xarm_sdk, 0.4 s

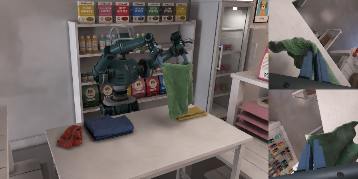R 602 19 1372, 68 7 -73, -73 0 -68, 4. L 601 222 1373, 66 1 -75, 51 -74 43, 6. Base. Camera 1868 -810 1723, -85 42 -33, 45 90 1
right.set_servo_cartesian([602.3, 19.3, 1372.0, -137.1, 3.0, -87.3])
right.set_gripper_position(31)
left.set_servo_cartesian([600.7, 221.6, 1373.2, 150.3, -29.6, 50.1])
left.set_gripper_position(49)
base.move(0.0, 0.0, 0.0)

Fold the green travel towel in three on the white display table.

right.set_servo_cartesian([602.2, 19.3, 1372.1, -137.1, 3.0, -87.2])
right.set_gripper_position(47)
left.set_servo_cartesian([600.7, 221.7, 1373.4, 150.3, -29.7, 50.2])
left.set_gripper_position(53)
base.move(0.0, -0.3, 0.0)
